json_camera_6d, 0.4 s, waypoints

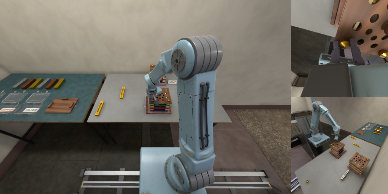R 40 26 716, 0 67 75, 86 -38 34, 24. Base. Camera 712, 0 -66 -75
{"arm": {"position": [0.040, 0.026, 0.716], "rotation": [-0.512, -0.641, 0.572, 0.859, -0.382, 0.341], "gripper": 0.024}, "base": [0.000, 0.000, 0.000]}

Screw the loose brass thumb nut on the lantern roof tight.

{"arm": {"position": [0.040, 0.019, 0.723], "rotation": [0.407, -0.683, 0.607, 0.914, 0.303, -0.271], "gripper": 0.015}, "base": [0.000, 0.000, 0.000]}
